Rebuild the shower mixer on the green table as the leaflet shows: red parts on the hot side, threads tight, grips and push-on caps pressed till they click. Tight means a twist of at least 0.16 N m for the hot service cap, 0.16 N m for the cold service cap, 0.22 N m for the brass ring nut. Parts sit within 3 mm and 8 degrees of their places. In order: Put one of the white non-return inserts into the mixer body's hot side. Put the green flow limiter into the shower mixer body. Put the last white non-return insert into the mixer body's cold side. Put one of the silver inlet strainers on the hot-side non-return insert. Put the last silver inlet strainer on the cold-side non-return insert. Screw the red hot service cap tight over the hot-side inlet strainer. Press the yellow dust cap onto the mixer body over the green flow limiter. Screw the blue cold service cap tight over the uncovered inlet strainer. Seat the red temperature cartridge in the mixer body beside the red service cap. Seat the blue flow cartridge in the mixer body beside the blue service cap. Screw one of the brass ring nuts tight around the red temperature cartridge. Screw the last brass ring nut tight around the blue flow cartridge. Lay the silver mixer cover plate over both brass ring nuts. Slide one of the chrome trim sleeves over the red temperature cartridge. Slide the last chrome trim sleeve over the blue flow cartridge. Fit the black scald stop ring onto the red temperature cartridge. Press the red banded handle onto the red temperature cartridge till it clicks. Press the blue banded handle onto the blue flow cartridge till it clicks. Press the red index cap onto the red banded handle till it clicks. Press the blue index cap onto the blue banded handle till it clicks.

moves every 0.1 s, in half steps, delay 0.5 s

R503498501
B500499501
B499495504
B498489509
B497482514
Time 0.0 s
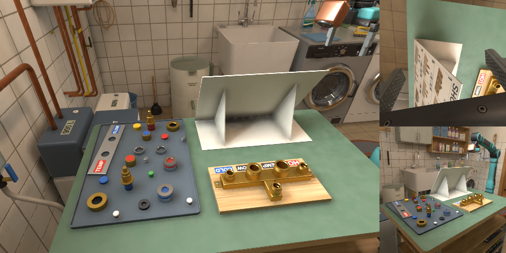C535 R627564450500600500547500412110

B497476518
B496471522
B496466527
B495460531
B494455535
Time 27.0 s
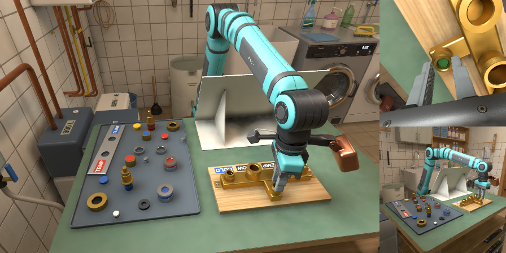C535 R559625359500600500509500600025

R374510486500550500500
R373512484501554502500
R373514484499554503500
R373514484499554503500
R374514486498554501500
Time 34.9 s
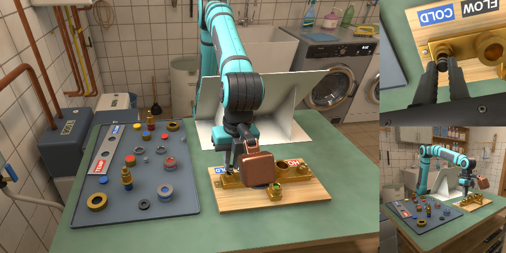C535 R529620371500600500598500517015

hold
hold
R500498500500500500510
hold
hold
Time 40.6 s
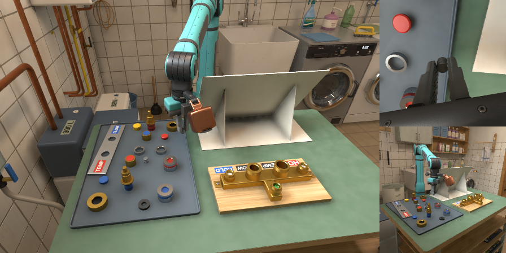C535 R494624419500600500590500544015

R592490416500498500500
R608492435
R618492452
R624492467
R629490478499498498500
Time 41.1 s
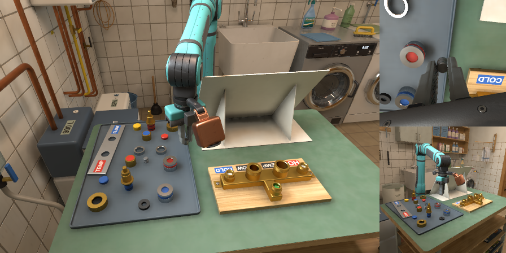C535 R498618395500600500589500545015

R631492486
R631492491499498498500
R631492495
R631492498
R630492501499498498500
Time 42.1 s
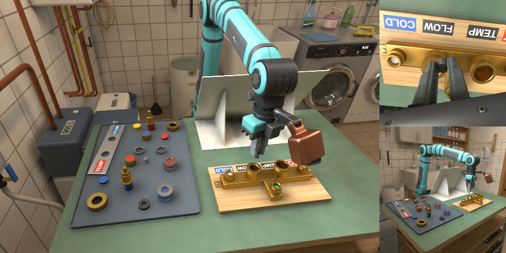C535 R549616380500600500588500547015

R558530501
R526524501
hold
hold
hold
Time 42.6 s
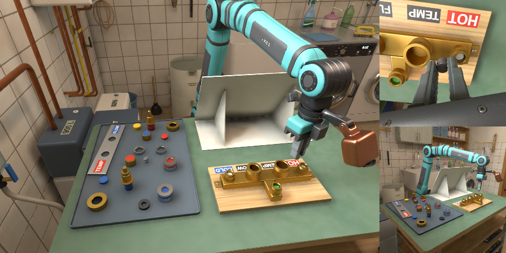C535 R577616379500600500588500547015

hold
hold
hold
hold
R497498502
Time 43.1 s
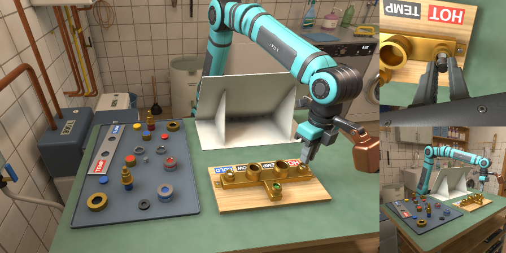C535 R585620379500600500588500547015

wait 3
R498502501
R499508503
R499516503
R499518503
R498516501
R498512501
hold
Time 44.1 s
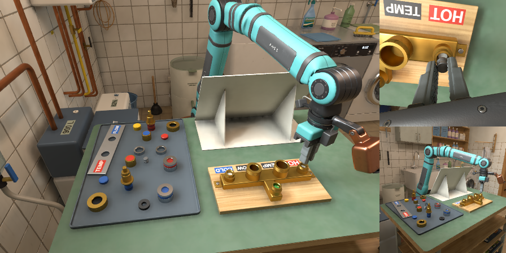C535 R584621379500600500588500547015

hold
hold
R498498501500498500510
hold
hold
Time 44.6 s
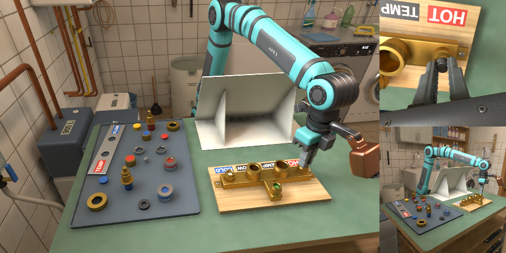C535 R585624379500600500588500547015

hold
hold
hold
R490476503
R477456504500500500505
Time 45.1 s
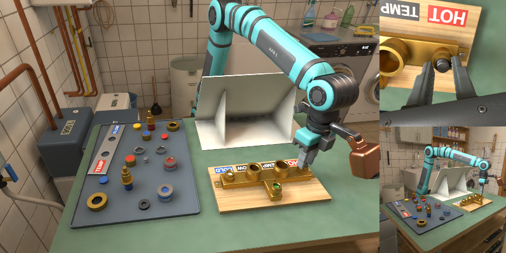C535 R585625379500600500588500548025

R442448511
R405460516
R377482518500502500500
R366496520500504500500
R364506521
R364508521500504500500
R364508521
R366508520499504503500
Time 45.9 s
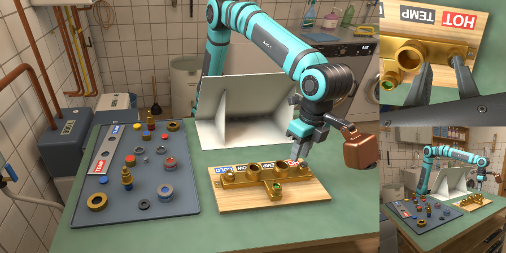C535 R576618380500600500588500548030

R366510520499504503500
R366510520499504503500
R365510523501504502500
R364508521501504502500
R366508520
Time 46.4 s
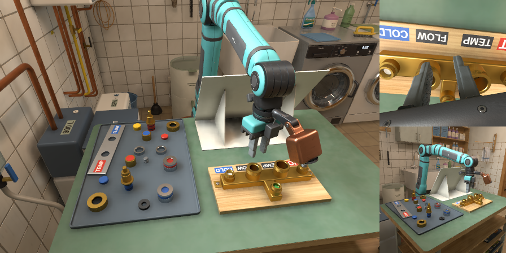C535 R550619384501600500589499546030

R366508520499504503500
R367508522
R367508522499504503500
R366510520
R366512520500504500500
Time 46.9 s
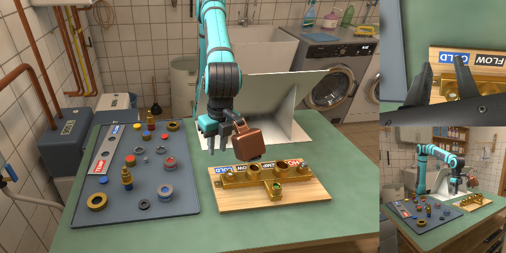C535 R518621388501600500590499543030

R369518521
R378526520
R407534515
R439538510
R472528504
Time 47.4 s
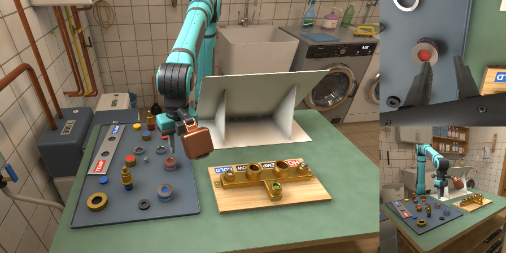C535 R491623392500600500591500541030

hold
R498500501499500503500
hold
hold
hold
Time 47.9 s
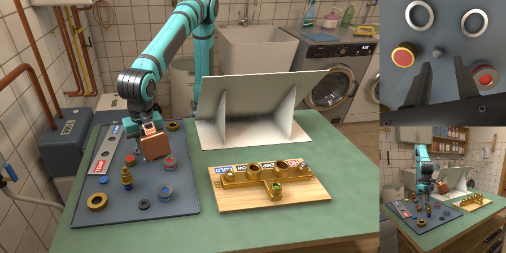C535 R465630396501600500592499540030

hold
R504498502
R505498501
hold
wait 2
R502510503
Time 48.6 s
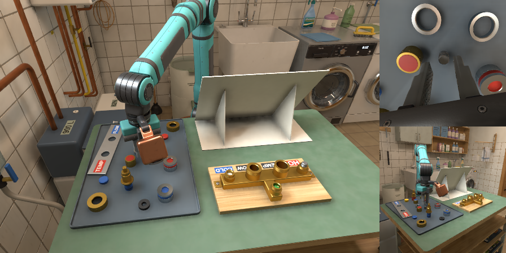C535 R463632396500600500592500540030

R501524502500502500500
R501530502
R501526502
R501516502
hold
R501502502
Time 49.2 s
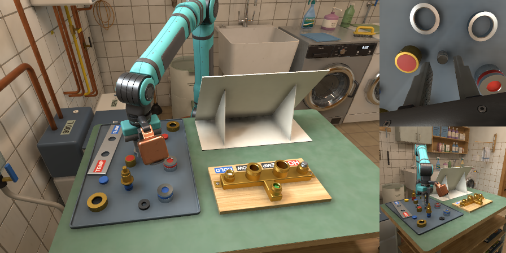C535 R463632396500600500592500540030

hold
R502498503500500500482
hold
hold
hold
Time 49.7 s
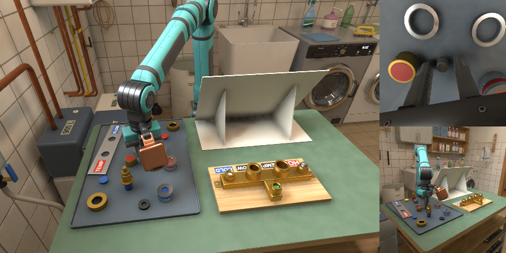C535 R463637396500600500592500539030

hold
R501498502500500500496
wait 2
R504474500
R512452497
R540430489
R568428477
R597440464
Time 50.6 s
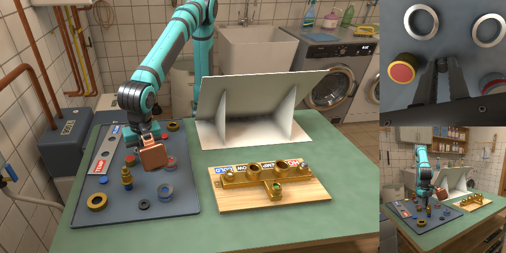C535 R463638396500600500592500539015

R612458458500498500500
R620472456
R623478456
R622480455
R622482455499498498500
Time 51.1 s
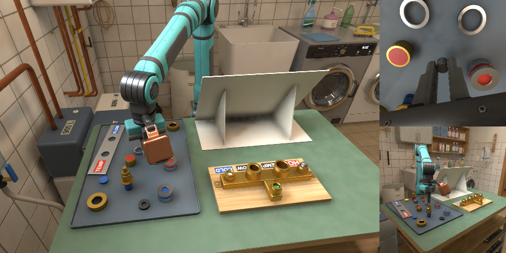C535 R469628394500600500592500539015

R622484455
R622484455
R622486455
R616490456
R596502465499498498500
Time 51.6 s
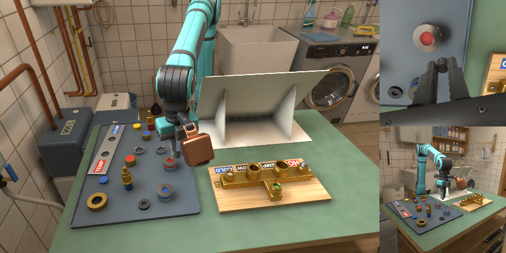C535 R491622385499600500592500540015

R568508477
R535510489
hold
hold
hold
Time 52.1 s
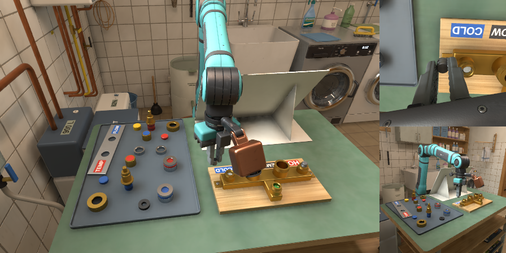C535 R518619375500600500591500540015

hold
hold
hold
hold
hold
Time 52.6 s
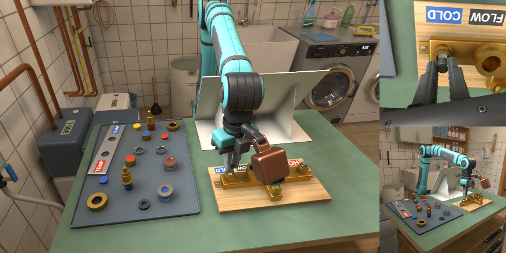C535 R529620371500600500591500541015

R499502503
R499510503
R499516503
R500520500
R501516502
R499512503
R499506503
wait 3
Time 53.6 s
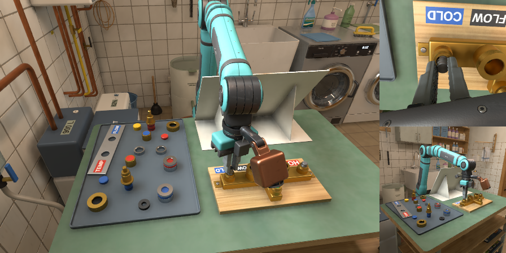C535 R529623371500600500591500541015

R501498502500500500510
hold
hold
R501496502
hold
hold
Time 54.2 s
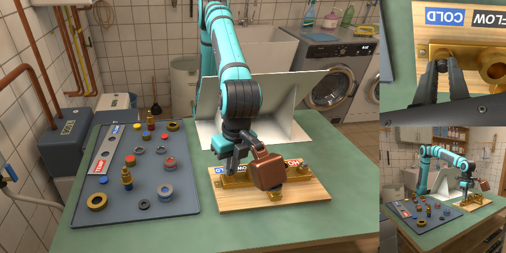C535 R529625371500600500591500541015

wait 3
R493478504
R483460507498498501523
R452454516498488501500
R418468527500474500500
R392490533500458500500
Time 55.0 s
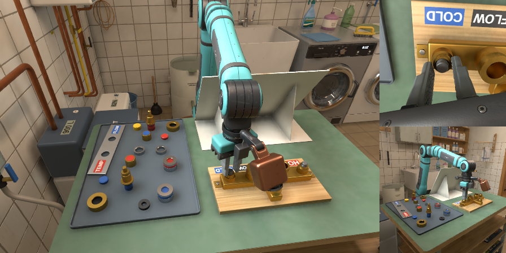C535 R529625371500600500591500541025

R382506536501446502500
R380514537501438502500
R382516536501434502500
R382518536500434500500
R383518538500436500500
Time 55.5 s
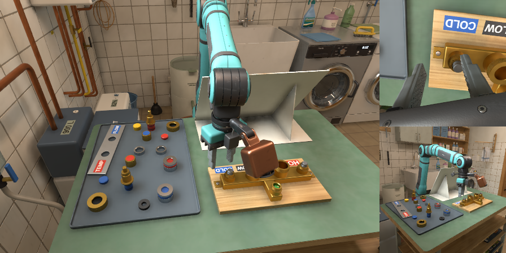C535 R520618374500600500587500550048

R381518539501436502500
R383518538501436502500
R382518536501434502500
R382518536501436502500
R383518538501442502500
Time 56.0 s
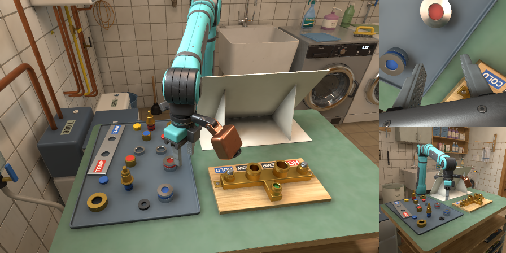C535 R494622381500600500554500584048

R391516536501452502500
R410512529501468502500
R433508520
R463504512
hold
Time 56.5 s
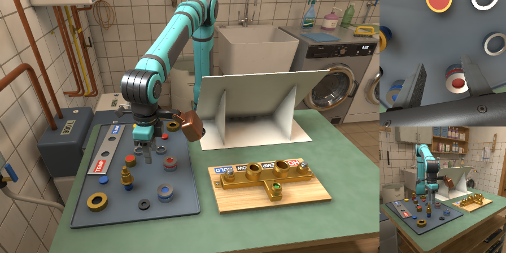C535 R470626388501600500512500599048

R499498503498500501500
hold
hold
R501510502
R500524500
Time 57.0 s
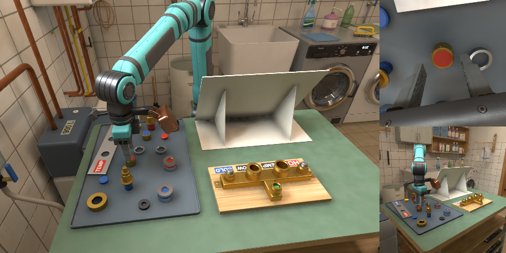C535 R451630394500600500489500599048

R500534500
R501534502
R502526503
R502518503
R501510502
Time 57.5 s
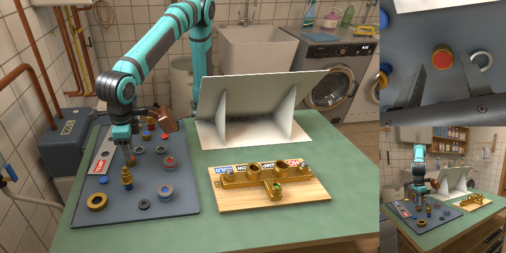C535 R451631394500600499488501599048

hold
hold
R501498502500500500469
hold
hold
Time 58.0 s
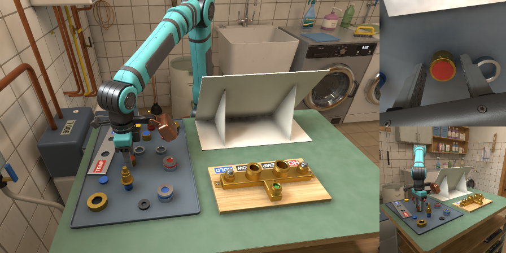C535 R451637394500600499489501599048

hold
hold
hold
hold
hold
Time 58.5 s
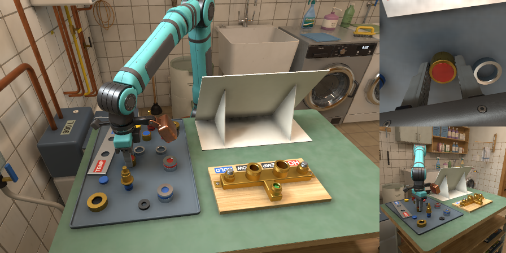C535 R451638394500600500489501599033

R504474502
R509450499
R531424494500496500500
R557414483500490500500
R587428475501478502500
R609448469500468500500
R622470466500458500500
R626480466499452498500
R627486468500450500500
R626488471500450500500
